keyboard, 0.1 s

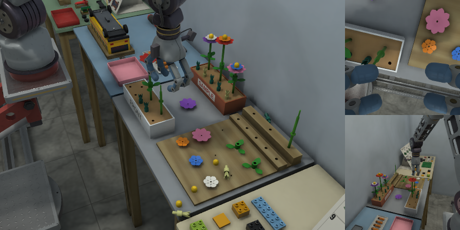R -12 540 785, -1 100 2, 65 2 -76, 46, tips 18 -31 131, 18 31 131, -18 31 131, -18 -31 131. Base. Camera 734, 0 64 77, 100 0 0

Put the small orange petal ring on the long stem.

> d8 f24 s9 e3 x1
